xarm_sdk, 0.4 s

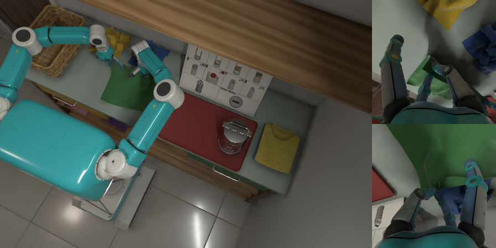R 532 -114 95, 1 -1 -100, 91 42 1, 0, tips 0 -3 123, 75 0 122, 0 10 122, -76 0 122. L 521 102 94, 0 0 -100, 100 0 0, 0, tips 0 3 124, 75 0 122, 0 -4 127, -75 0 122. Base. Camera -44 -583 1330, 31 14 -94, 40 -92 0
right.set_servo_cartesian([531.7, -114.4, 95.4, 179.5, 0.6, 114.7])
right.set_gripper_position(0)
right.move_thumb(0.0, -2.6, 122.7)
right.move_index(74.8, 0.0, 121.9)
right.move_middle(0.0, 10.0, 122.3)
right.move_ring(-75.8, 0.0, 121.7)
left.set_servo_cartesian([521.4, 102.0, 93.8, -179.9, 0.1, 89.9])
left.set_gripper_position(0)
left.move_thumb(0.0, 2.6, 123.6)
left.move_index(75.0, 0.0, 121.8)
left.move_middle(0.0, -4.2, 127.1)
left.move_ring(-75.0, 0.0, 121.8)
base.move(0.0, 0.0, 0.0)

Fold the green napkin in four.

right.set_servo_cartesian([512.2, -119.5, 102.2, 180.1, 0.6, 118.4])
right.set_gripper_position(1)
right.move_thumb(0.0, 23.2, 100.7)
right.move_index(75.5, 0.0, 121.8)
right.move_middle(0.0, -25.1, 92.3)
right.move_ring(-75.8, 0.0, 121.8)
left.set_servo_cartesian([492.4, 93.7, 107.0, -181.0, 0.2, 91.0])
left.move_thumb(0.0, -25.6, 99.8)
left.move_index(75.6, 0.0, 121.7)
left.move_middle(0.0, 41.1, 85.7)
left.move_ring(-75.6, 0.0, 121.8)
